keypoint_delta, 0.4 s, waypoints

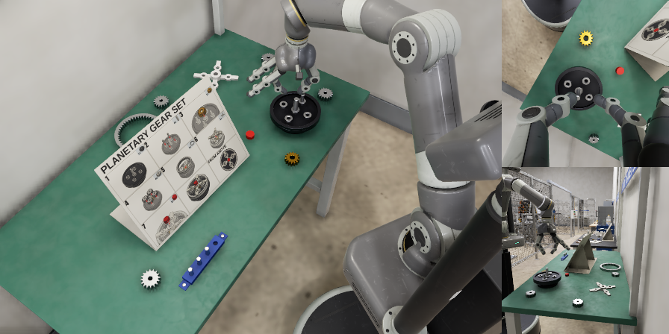R 118 1002 998, 0 100 0, -100 0 0, 29, tips 0 -27 175, 30 124 157, 0 25 178, -30 124 157. Base. Camera 1199, 0 82 58, 100 1 0

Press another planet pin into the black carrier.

R429518371506499498497500497t500500500i500500500m500500500r500500500 B500500500
